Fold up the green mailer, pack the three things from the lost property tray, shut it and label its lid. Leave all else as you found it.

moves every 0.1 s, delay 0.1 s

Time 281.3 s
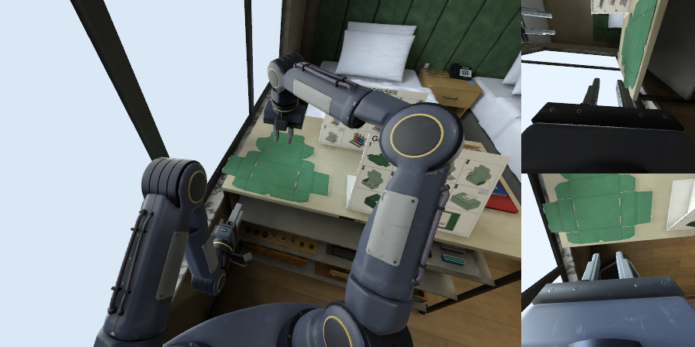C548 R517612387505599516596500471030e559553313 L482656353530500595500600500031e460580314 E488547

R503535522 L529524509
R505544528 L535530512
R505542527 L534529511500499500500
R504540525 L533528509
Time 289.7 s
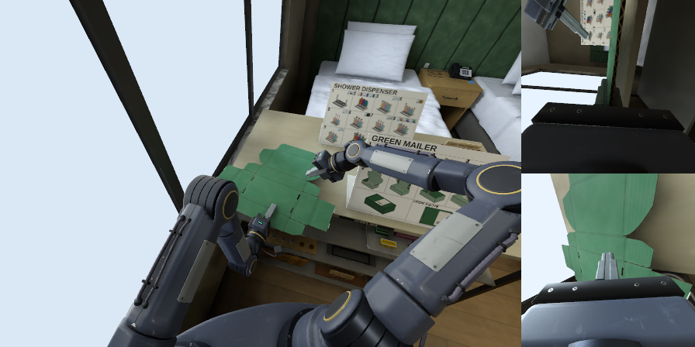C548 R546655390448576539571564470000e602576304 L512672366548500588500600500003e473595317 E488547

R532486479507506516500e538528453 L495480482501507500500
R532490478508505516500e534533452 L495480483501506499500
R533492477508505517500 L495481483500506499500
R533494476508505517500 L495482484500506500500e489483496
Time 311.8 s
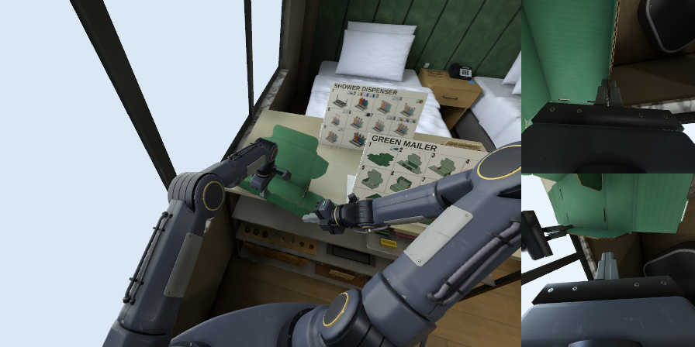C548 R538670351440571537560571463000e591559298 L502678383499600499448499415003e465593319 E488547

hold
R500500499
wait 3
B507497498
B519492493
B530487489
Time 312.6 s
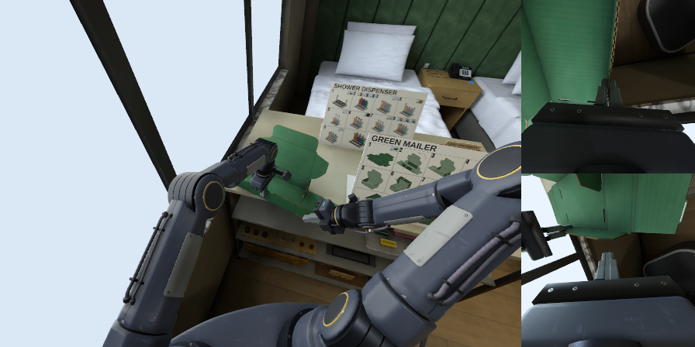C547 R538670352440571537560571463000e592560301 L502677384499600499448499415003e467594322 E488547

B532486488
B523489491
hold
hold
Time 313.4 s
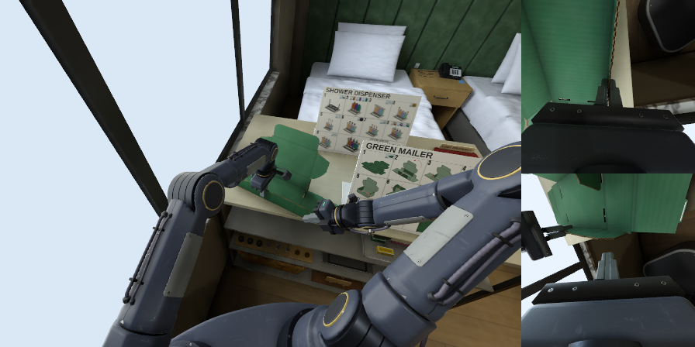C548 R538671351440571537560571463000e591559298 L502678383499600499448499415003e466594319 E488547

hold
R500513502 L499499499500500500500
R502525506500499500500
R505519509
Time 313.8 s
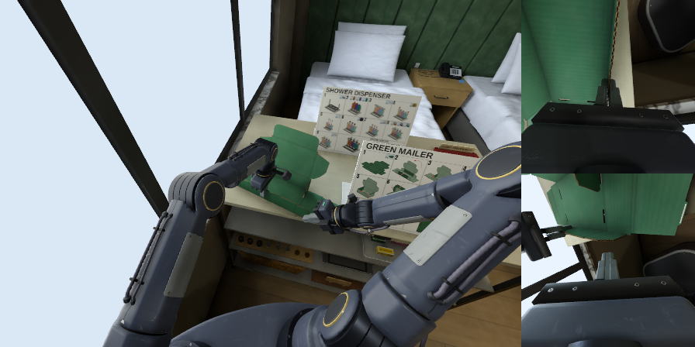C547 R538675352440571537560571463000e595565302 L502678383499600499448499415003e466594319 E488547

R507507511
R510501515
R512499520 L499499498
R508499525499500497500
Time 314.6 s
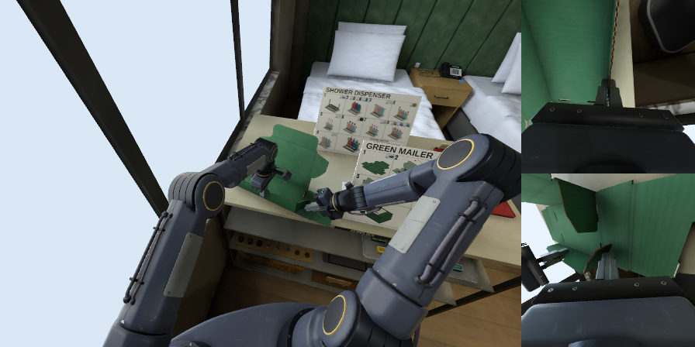C548 R543678369444576534565565461000e586566311 L502678383499600499448499414003e465594319 E488547

R481499513494500491500
R477498507494499493500
R474498502494498495500
R473499494496499498500
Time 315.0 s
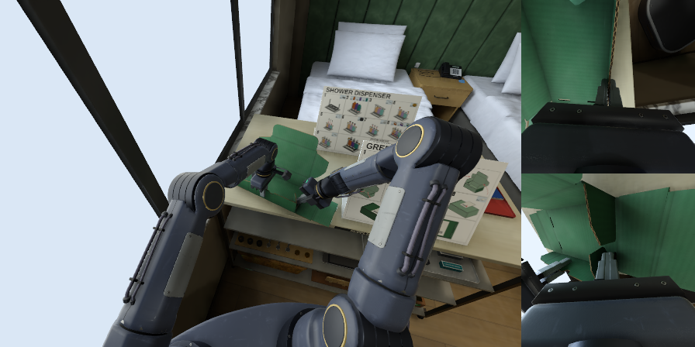C548 R534678376454585526572553456000e570562319 L502678383499600499448499414003e466593319 E488547

R476497489498499500500
R492482496500499502500
R507464505502500503500
R518457505503501503500
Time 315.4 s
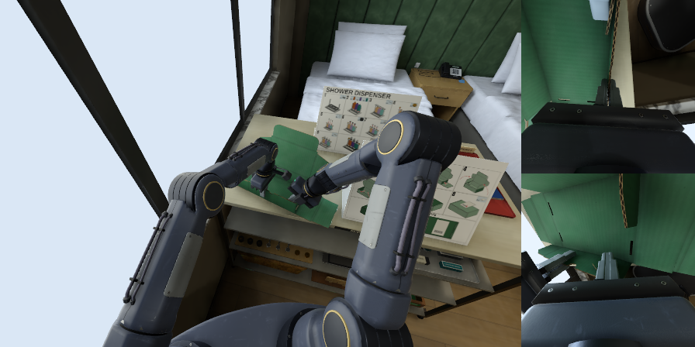C548 R527673374453586523573552456000e564557315 L502678383499600499448499415003e466593319 E488547

R522461499503501504500
R530473492503500504500 L498498499499500498500
R538485486503500503500 L498497499498500496500
R540496483503500503500 L498496499497500495500
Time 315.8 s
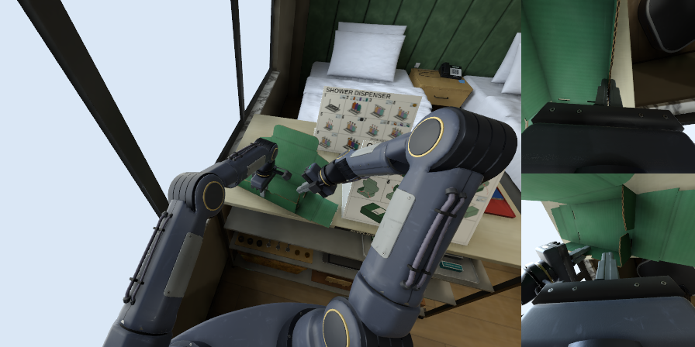C548 R539659373449582527570557458000e571551304 L502677383501600499448499415003e464593319 E488547

R540502481502501503500 L498496499497500496500
R541505480502501503500
R542507480503500504500
R539512481503500503500 L499500498499500499500
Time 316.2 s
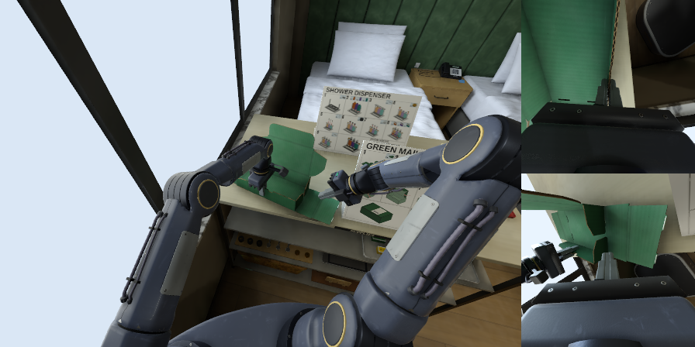C548 R555659366446579530567562459000e577552300 L502676383505600496447499415003e463594320 E488547

R537518481503501503500
R534523482503501503500
R530529484503500503500e521523512
R514535492503500503500
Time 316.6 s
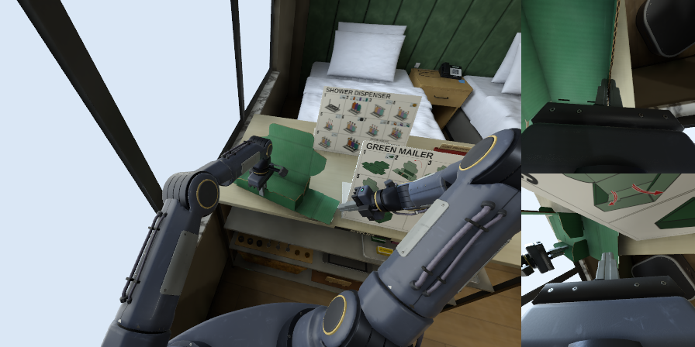C548 R572667358442574534563567461000e586557301 L501676383506600496447500415003e462594320 E488547

R499537500502501503500
R496524501
R498507500
R499499499
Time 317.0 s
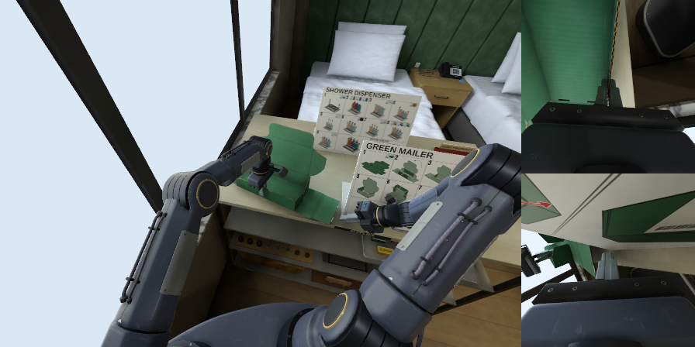C548 R575681357439571536560571463000e593569307 L501676383506600496447499415003e462594320 E488547

hold
hold
hold
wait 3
R485500507
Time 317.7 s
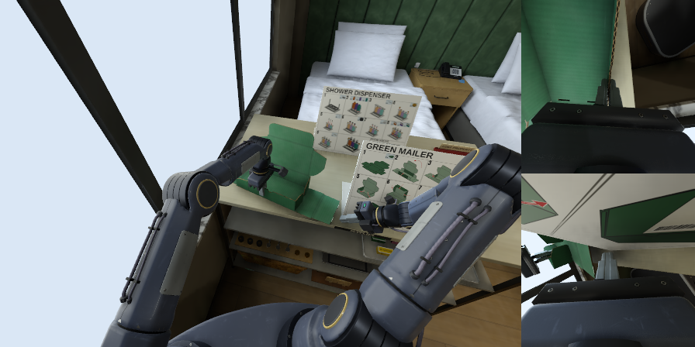C548 R575681357440571537560571463000e594568307 L501676383506600496447499415003e462594320 E488547

R473500515
R477499512
R488496506
R493488503 L501500497500499501500
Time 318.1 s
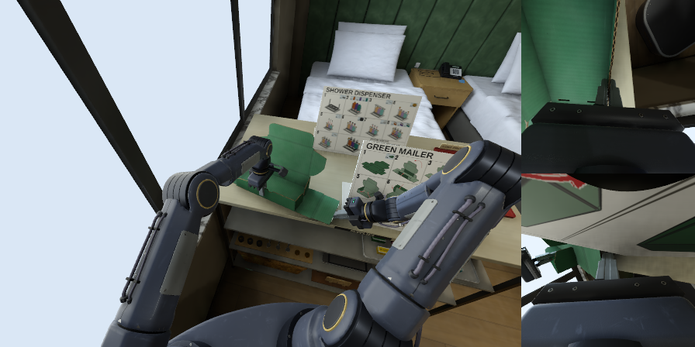C548 R567681362440571536561570463000e591568309 L501676383506600496447499415003e462594320 E488547

R492480504 L502502497501500503500
R490477504 L501502497502500504500
R488476505 L500502497502500504500
R487478506 L500501498
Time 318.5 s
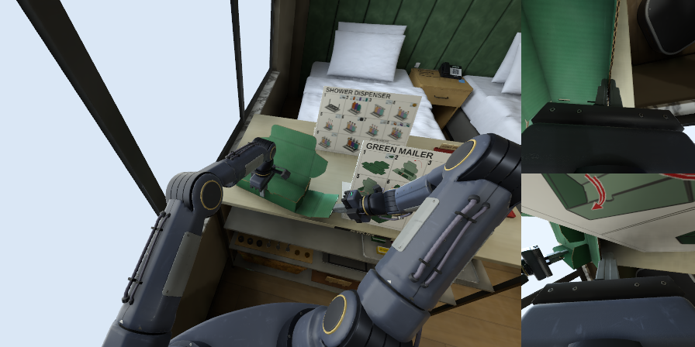C548 R563672364440571537561571463000e587562306 L502677383500600499448499415003e465593319 E488547

R486479507
R481478510
R477478512501500500520 L499499498
R475484513
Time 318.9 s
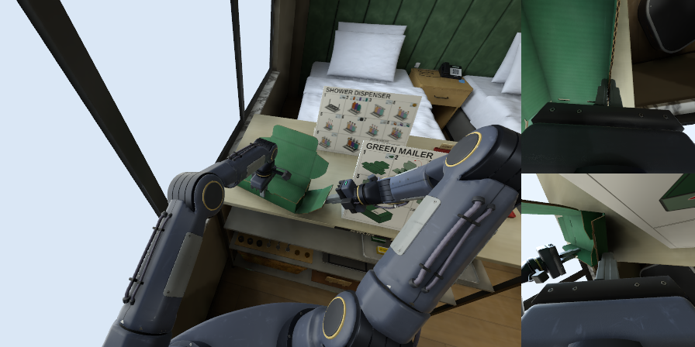C548 R557664368440571537561571463000e583558304 L502678383500600499448499415003e465593319 E488547

R477492512500500500540 L500499498500500500500
R479499511500499501538
R481503510500500500540
R483507509502503497527
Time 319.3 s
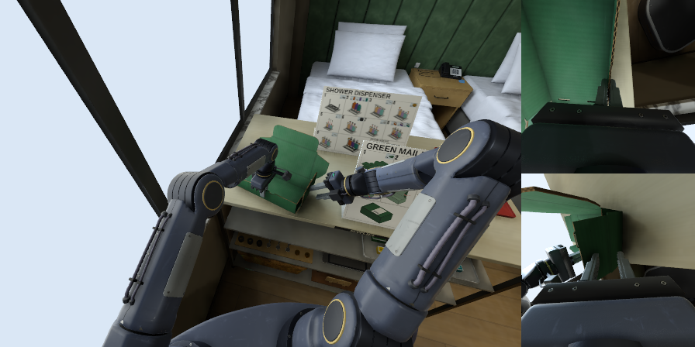C548 R547662374439571537560571463040e580556306 L502678383499600499448499415003e465593319 E488547

R485510509503505494500
R486511508504507490500
R489512508504509487494
R491512507503508485500
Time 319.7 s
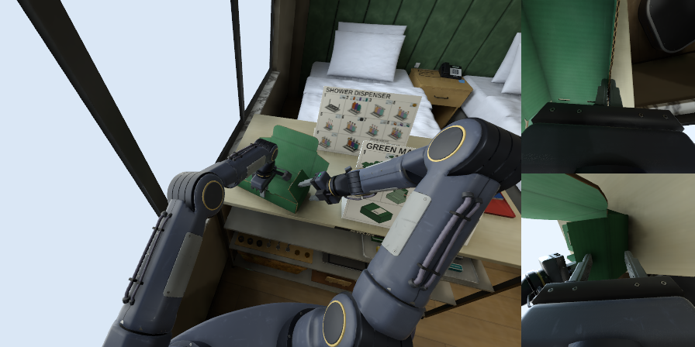C548 R541667379454576547566564460060e577557309 L502678383500600500448499415003e465593319 E488547

R493511507502507484490
R496508505502506486500
R500505503501504488500
R503505502500503490500
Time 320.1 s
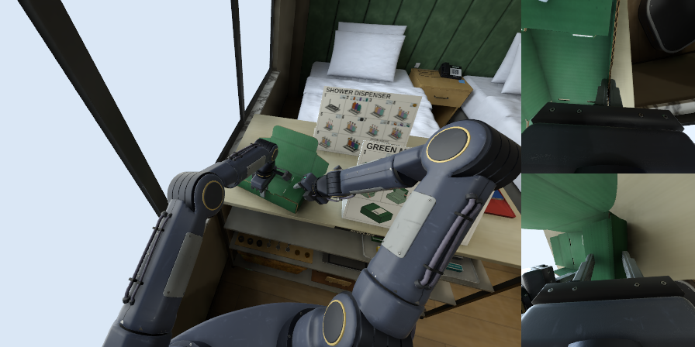C548 R539670381473581551573552456050e579559310 L502678383500600500448499415003e466593319 E488547

R500505502500503490496e495504508
R501505502500503490500
R503505501500502490500
R503505501501502490500
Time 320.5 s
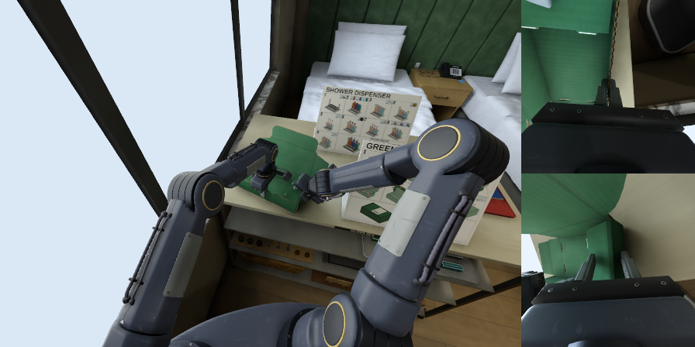C548 R539672382489585552579540453047e575560314 L502678383500600500448499414003e465593319 E488547

R503505501501503490495
R503505501500502490500
R504505502500502490500
R504504502501502490500
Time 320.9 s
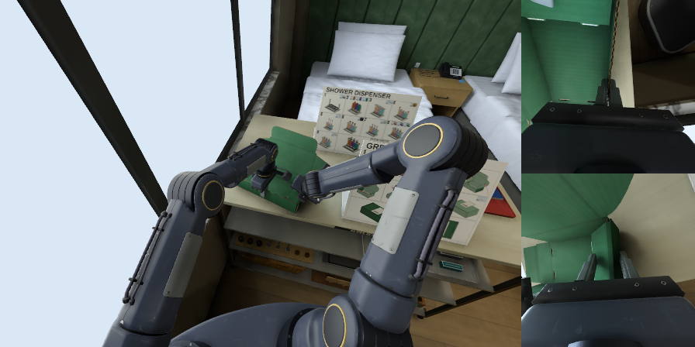C548 R540674383502585553582528451042e571562318 L502678383500600500448500414003e466593319 E488547

R505504502501502489494
R507506501502502486500
R509506501504502482500
R509506502504502481500
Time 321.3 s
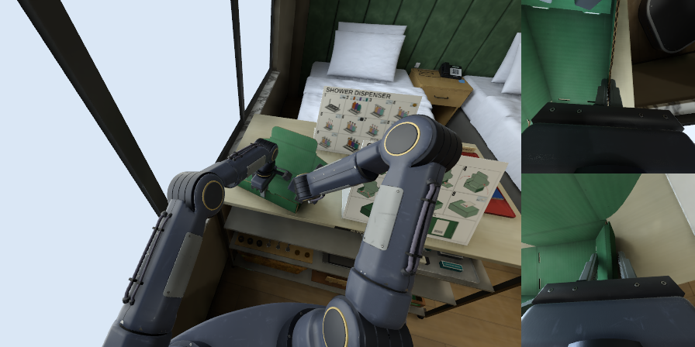C548 R543677384521580556585513449036e565565323 L502678383500600500448500415003e465593319 E488547

R508504503503501483500e482513516
R506501502502500489500
hold
R503500499500501499500
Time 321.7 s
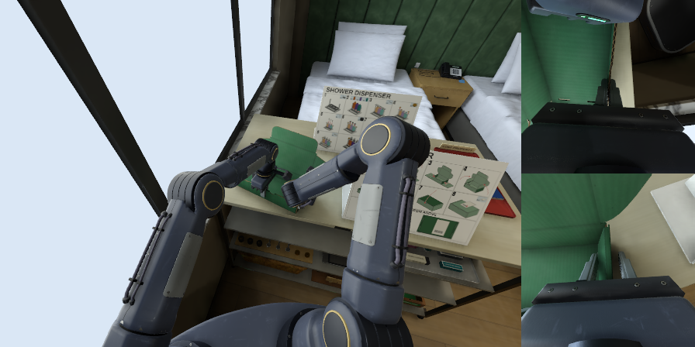C548 R545678385534574558586501449036e560568327 L503677383500600500448500415003e466593318 E488547

R502500499500501499463
hold
hold
hold
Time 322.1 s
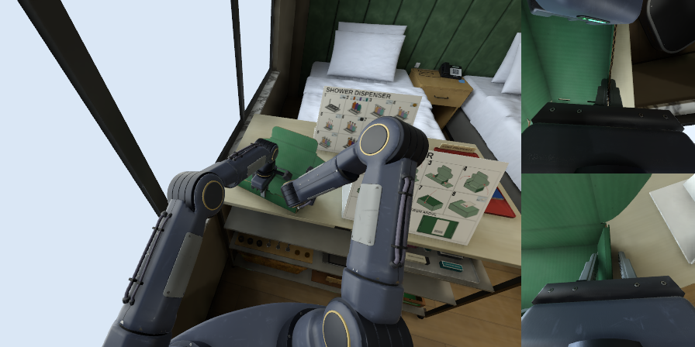C548 R544678385534574558586501449025e560568327 L503677382500600500447500415003e466593318 E488547

hold
hold
hold
hold
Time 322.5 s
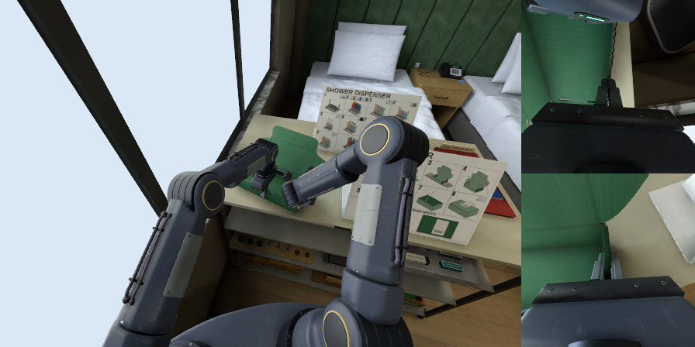C548 R545677385535574558586500448008e560568327 L503678383500600500448500415003e466593319 E488547

hold
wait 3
R500507499500500501506
R500513499
R500519499
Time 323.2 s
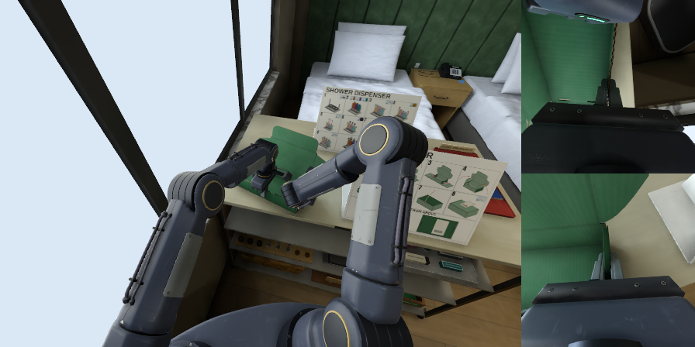C547 R545678385535573559586501448009e559569328 L503678383499600501448500415003e466593319 E488547

R501522500498500501506 L498498499
R501517500
hold
R502514501
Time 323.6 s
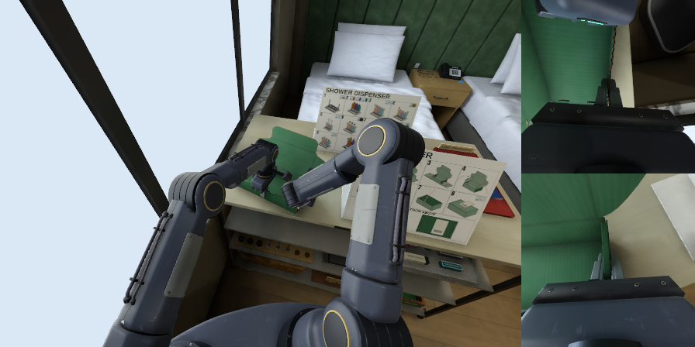C547 R545681385533576556585501448009e560570330 L503678384499600500448500415003e466593320 E488547

hold
hold
hold
hold
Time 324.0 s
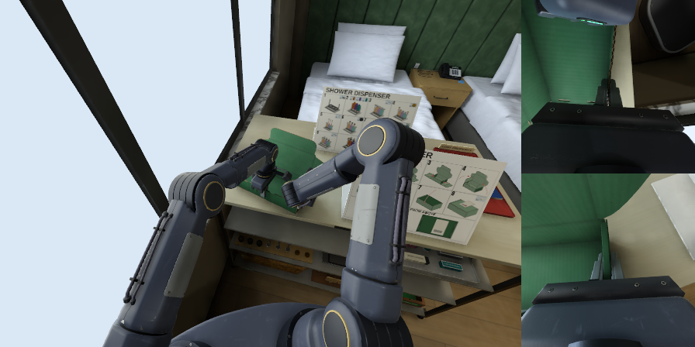C547 R545681385533576555585500448009e560570329 L503678384500600500448500414003e466594320 E488547

hold
R501506500502500499490
R500500499501500500500
R499498499
R499498499501500499500
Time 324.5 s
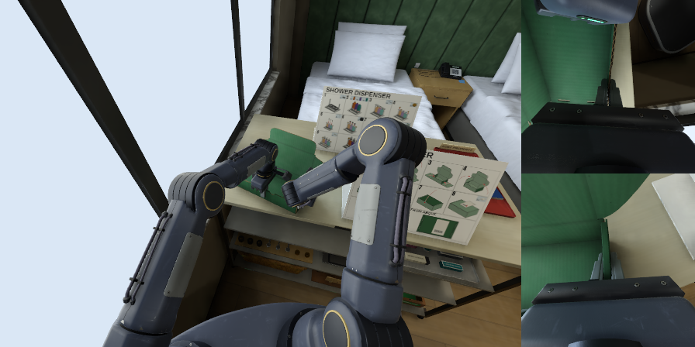C548 R544680384533577555585501448009e560569328 L502678383500600499448499415003e465593319 E488547

hold
R501499499
hold
hold
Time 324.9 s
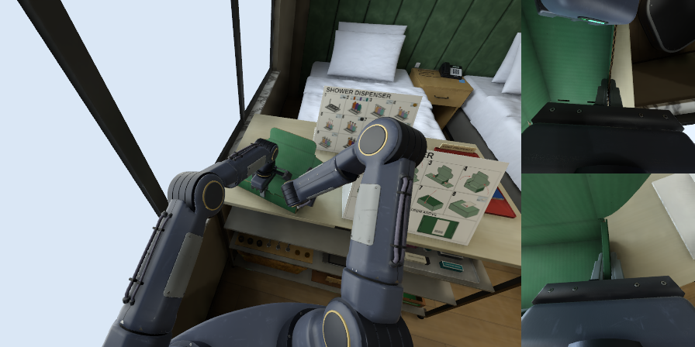C548 R544680384533577555585501448009e560569328 L502678383499600500448499415003e466593318 E488547

hold
hold
L498499498 B500499500
R499500499 L497499498 B500498501
R498500499 L496499498 B500497501
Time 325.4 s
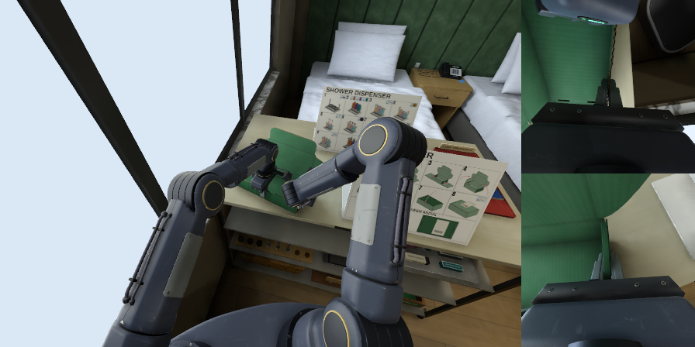C548 R544680384533577555585501448009e560569328 L502678383499600500448499415003e466593318 E488547

R497499499 L496499498 B499496501
R497499498 L495498498499501500500 B499495501
R496499498 L495498497 B500495502
R496499498501500499500 L494499498 B500494502
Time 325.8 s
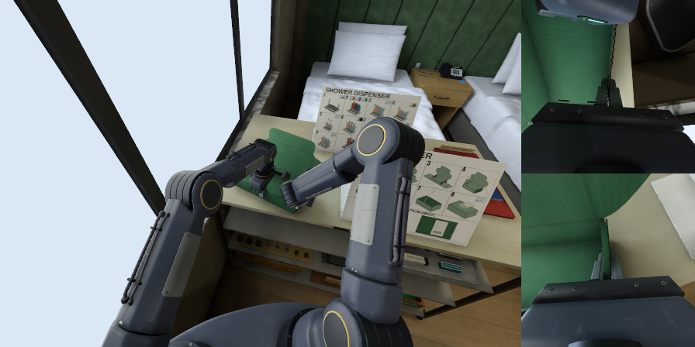C548 R543680384533577554585501448009e558569328 L501678382499600499448499415003e464592319 E488547

R495499498 L493499498 B499493502
R495499498501501499500 L493498497500501500500 B499492502
R494499497 L492498497 B499491503
R494500497 L492499498499501500500 B499490503
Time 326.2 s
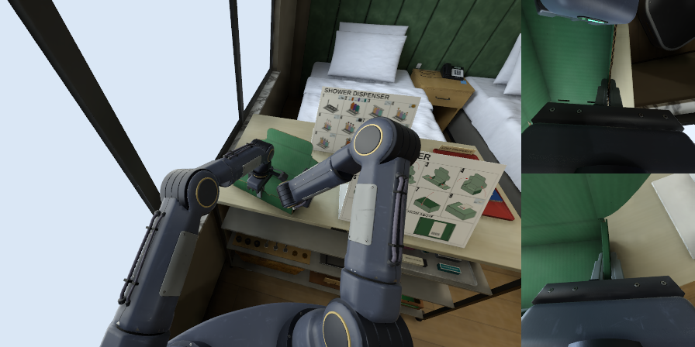C548 R540680383534577554585501447009e557569329 L498678382499600500447500415003e462590318 E488547

R493500497 L491499497 B499489503
R492499497501500499500 L490498497 B499489504
R492499497501501499500 L490498497500501500500 B499488504
R491500497 L489499497 B499487504
